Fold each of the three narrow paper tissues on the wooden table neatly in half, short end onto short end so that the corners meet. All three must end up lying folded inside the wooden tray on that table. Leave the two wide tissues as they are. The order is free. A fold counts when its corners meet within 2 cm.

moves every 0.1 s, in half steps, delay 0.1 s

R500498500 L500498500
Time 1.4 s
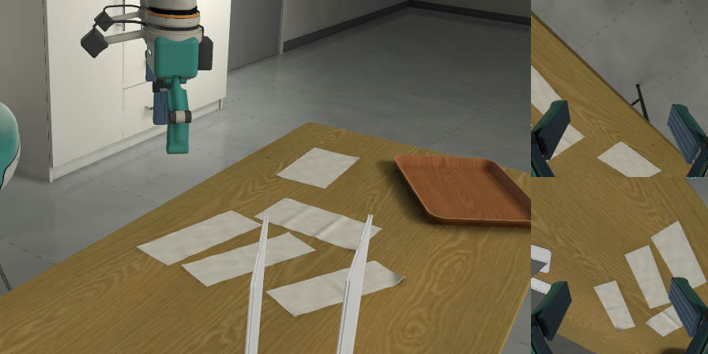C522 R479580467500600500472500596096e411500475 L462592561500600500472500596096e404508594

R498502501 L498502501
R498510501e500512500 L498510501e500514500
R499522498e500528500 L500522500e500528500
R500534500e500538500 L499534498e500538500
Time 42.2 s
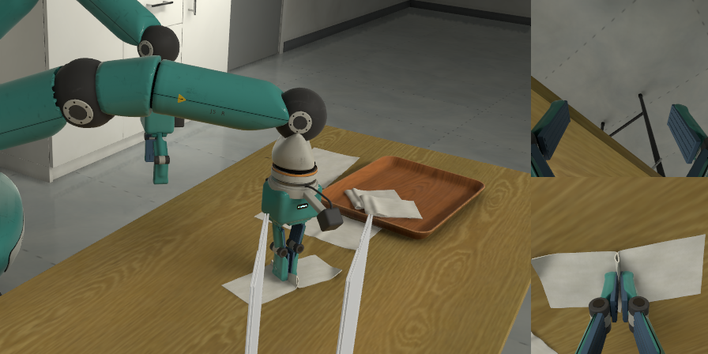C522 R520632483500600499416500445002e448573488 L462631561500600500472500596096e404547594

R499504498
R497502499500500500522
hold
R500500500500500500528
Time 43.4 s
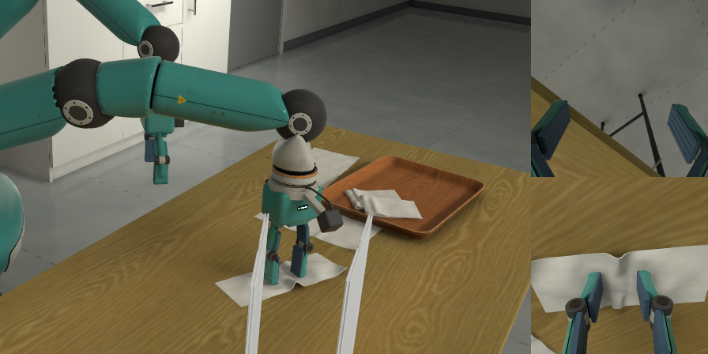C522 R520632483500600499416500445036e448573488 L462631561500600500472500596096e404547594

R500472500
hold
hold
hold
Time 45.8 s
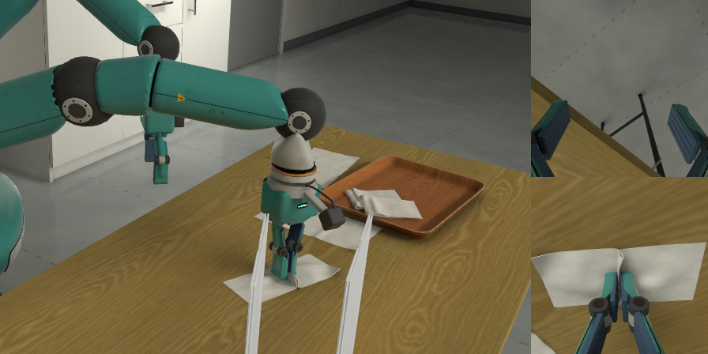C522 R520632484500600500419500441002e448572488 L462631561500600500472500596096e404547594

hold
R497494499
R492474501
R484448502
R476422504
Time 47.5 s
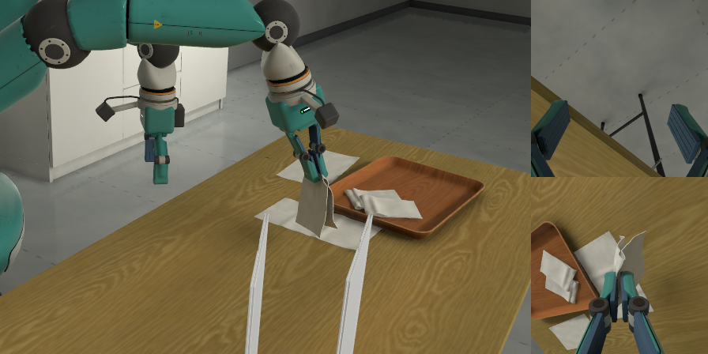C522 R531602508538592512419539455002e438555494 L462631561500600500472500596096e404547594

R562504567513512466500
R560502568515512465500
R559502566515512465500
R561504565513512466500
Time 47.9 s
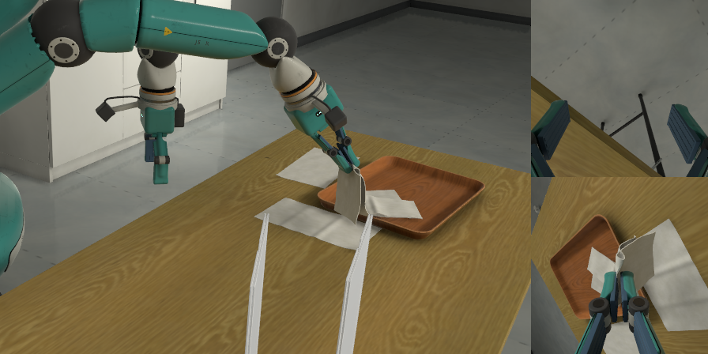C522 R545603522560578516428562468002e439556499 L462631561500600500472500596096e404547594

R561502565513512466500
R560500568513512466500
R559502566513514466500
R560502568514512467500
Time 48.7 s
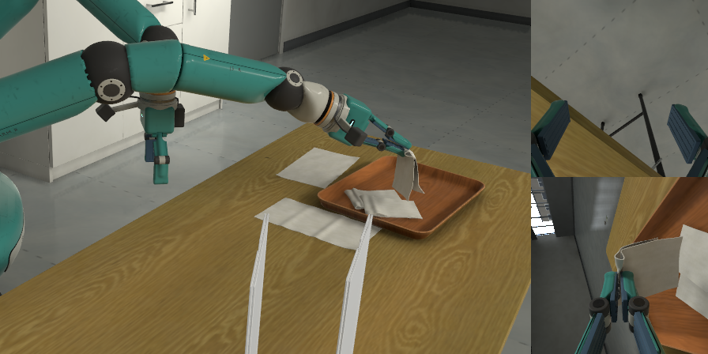C522 R570605551591539513462592493002e450575518 L462631561500600500472500596096e404547594

hold
hold
R499498498499500498500
hold
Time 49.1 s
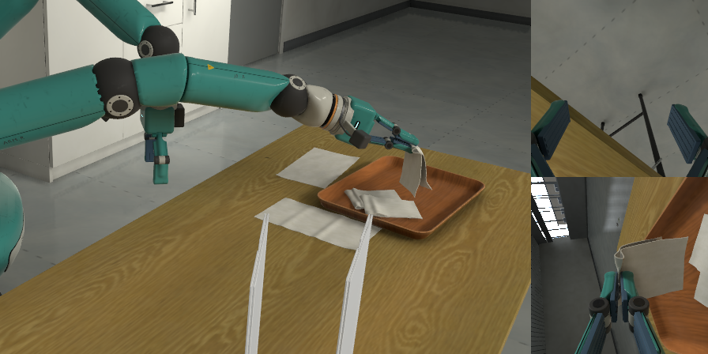C522 R573605554593533513467594496002e452581522 L462631561500600500472500596096e404547594

hold
hold
R498496501
hold
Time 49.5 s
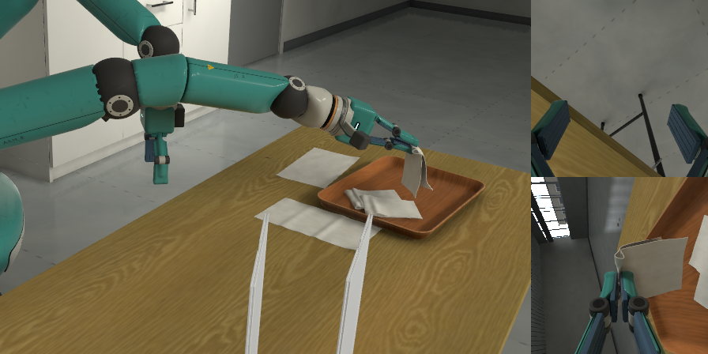C522 R573606554594533513468595496002e452580521 L462631561500600500472500596096e404547594

hold
R497514499
R493534498501500502500
R480540497498500511500
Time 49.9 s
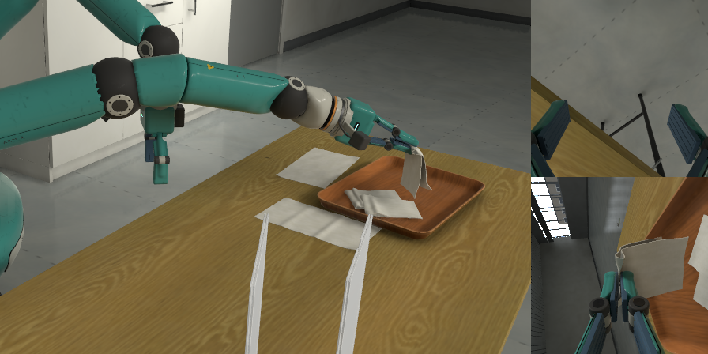C522 R573607554594533513468595496002e452580521 L462631561500600500472500596096e404547594

R466536495497502522500
R454534495496502531500
R449538493495500534500
R449538493496498536500
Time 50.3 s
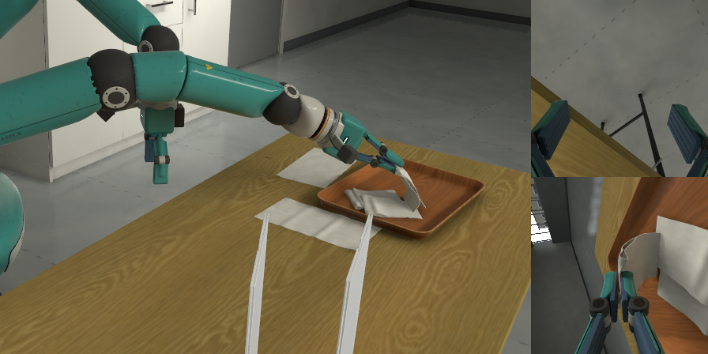C522 R565617553586549511451587494002e450574519 L462631561500600500472500596096e404547594

R449538493495500534500
R456532494495500529500
R467522497497500522500
R482510498498500513500
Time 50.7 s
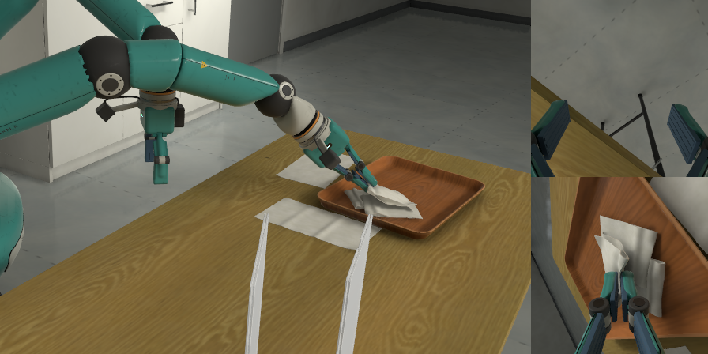C522 R556625552574567509434575491002e448572518 L462631561500600500472500596096e404547594

R491502499499500504500
hold
hold
hold
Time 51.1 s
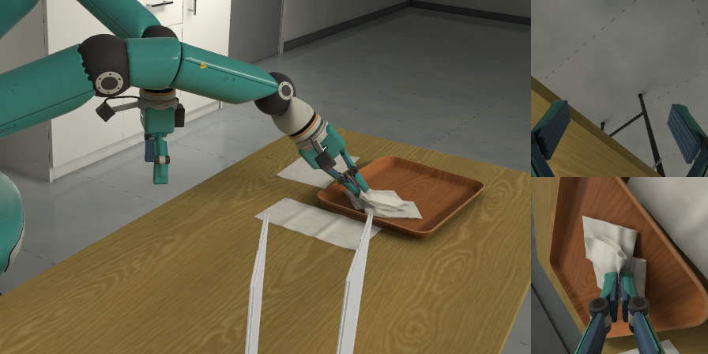C522 R554627551570571509430571491002e448571518 L462631561500600500472500596096e404547594

hold
hold
R500496500500500500513
hold
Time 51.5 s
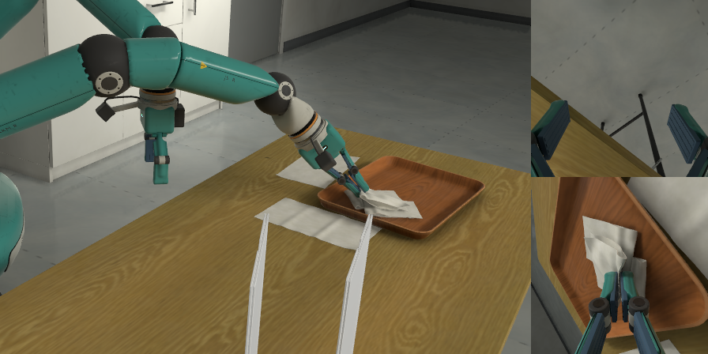C522 R554627551570571509430571491002e448571518 L462631561500600500472500596096e404547594

hold
hold
hold
hold
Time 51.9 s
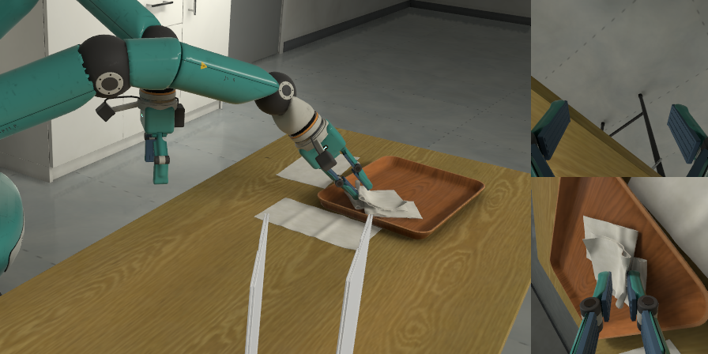C522 R554627551570571509430571491015e448571518 L462631561500600500472500596096e404547594

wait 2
R486478496
R468462494500498500503
R449460495500490500500
R435470495499482503507
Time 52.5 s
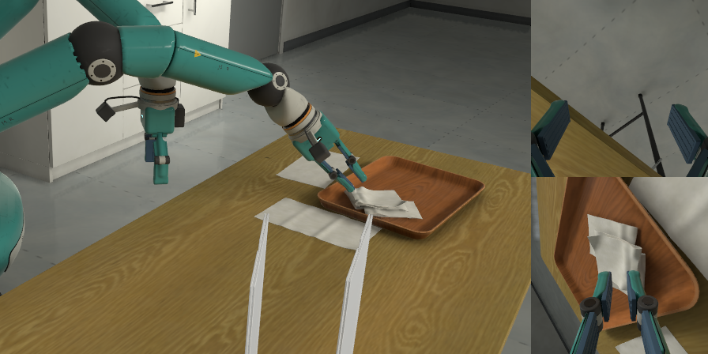C522 R549622551570571510430571490016e446566516 L462631561500600500472500596096e404547594

R424484495498474505500
R420498494498468507503
R437518495500470506500
R460532495499478504500
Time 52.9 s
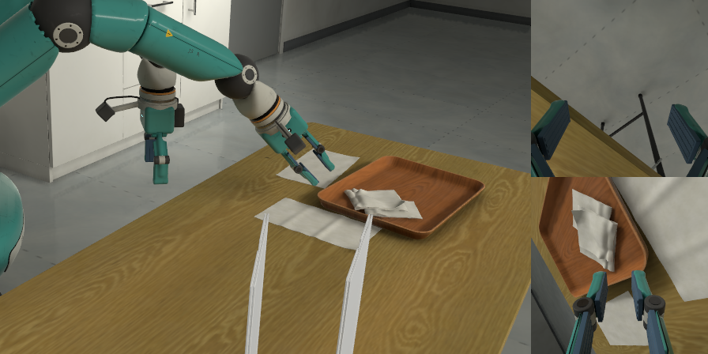C522 R532621549563573525432568473026e436551505 L462631561500600500472500596096e404547594

R485540495499488503500
R501534497
R504520499501500502500
hold
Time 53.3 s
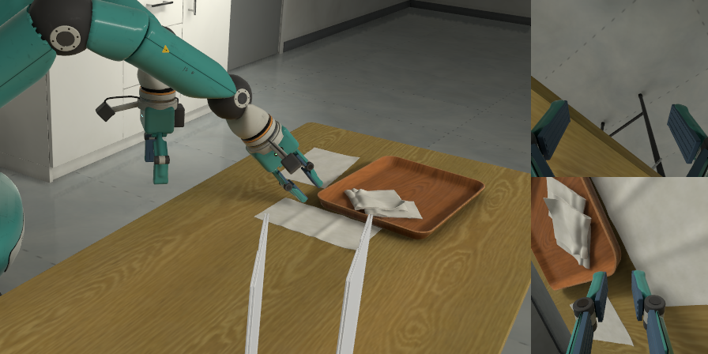C522 R531628549561574528433567469026e437553504 L462631561500600500472500596096e404547594

hold
R498498501
hold
R504498499
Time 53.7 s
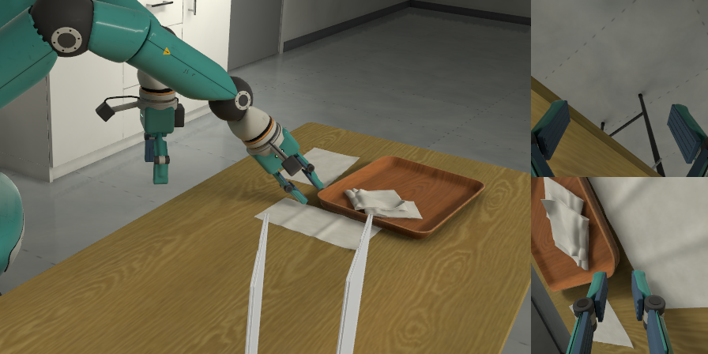C522 R531628549561574528432567470026e437553504 L462631561500600500472500596096e404547594

R512498498
R520500497
R526500495
R533498492501500496500
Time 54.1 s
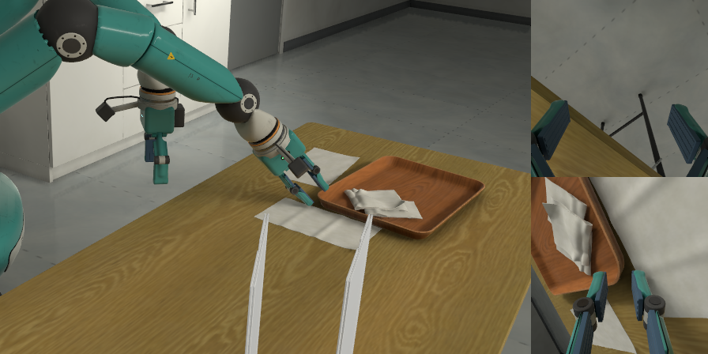C522 R534629548561574528432567470026e439555504 L462631561500600500472500596096e404547594

R541498490503500490500
R547496488506500487500
R551494488506500487500
R553494488506500487500
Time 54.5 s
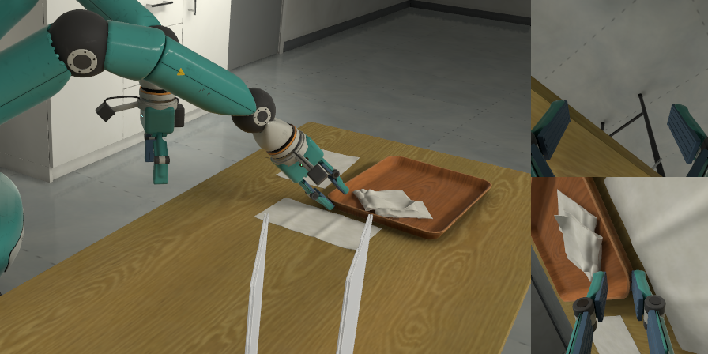C522 R544629546566569530437572471026e443560504 L462631561500600500472500596096e404547594

R555494487505500485500
R549496489506500487500
R539496490505500490500
R525496493504500492500
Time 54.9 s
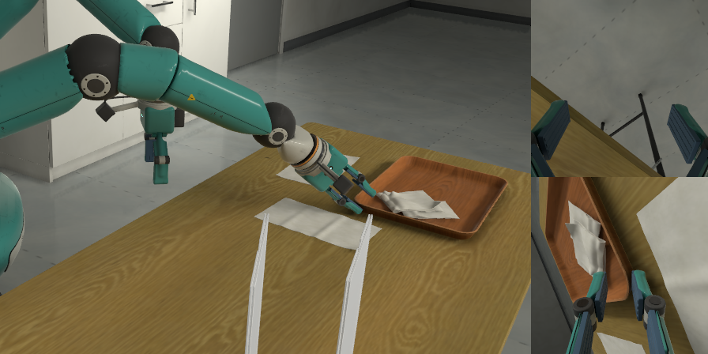C522 R555629544571562533443578475026e448568505 L462631561500600500472500596096e404547594

hold
hold
R498496501
hold
R506496498501502497500
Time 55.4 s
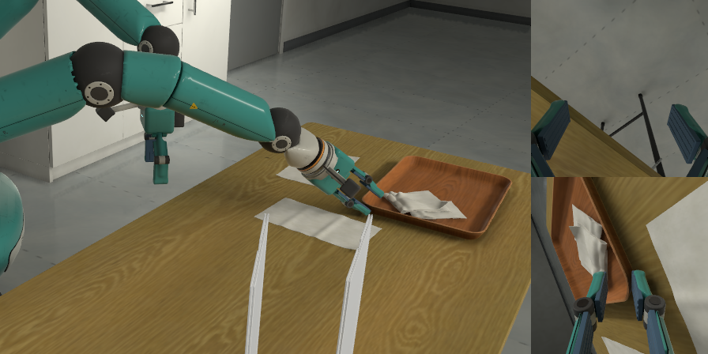C522 R557629543573560533445580475026e449571505 L462631561500600500472500596096e404547594

R516496497502504493500
R527498493503506490500
R537498491504508488500
R543496489505508485500
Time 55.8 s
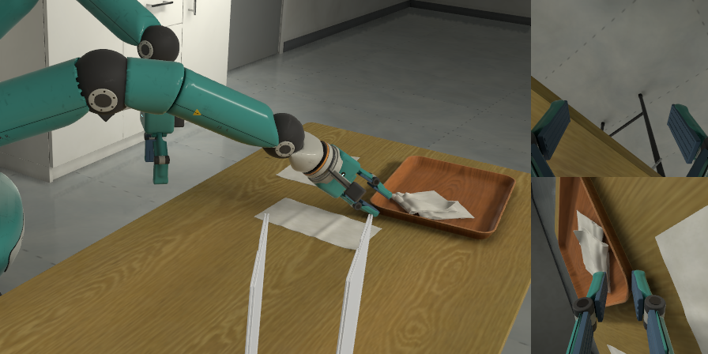C522 R562629542577555532449583479026e450574505 L462631561500600500472500596096e404547594

R543496489507508485500
R542496487507508483500
R543498489505508483500
R541496490504508486500
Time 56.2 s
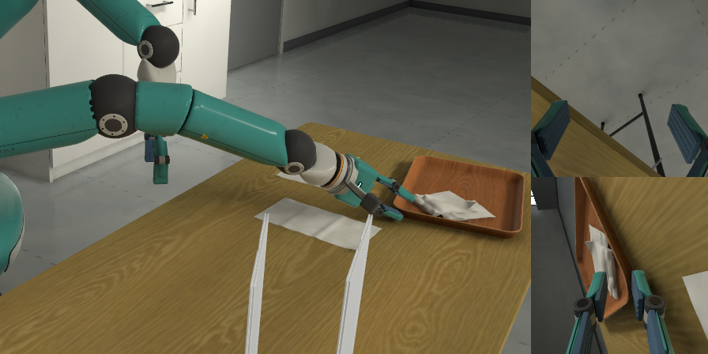C522 R572629539585544529458590485026e454583507 L462631561500600500472500596096e404547594

R533496492504506488500
R520496495504504492500
R508496497
hold
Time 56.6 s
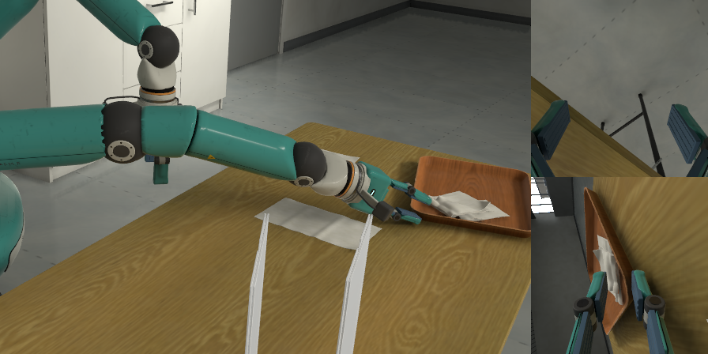C522 R578629538589538527464593489026e456594510 L462631561500600500472500596096e404547594

hold
hold
R485488499498500505503
R470478494496500512518
R459458479496500518500
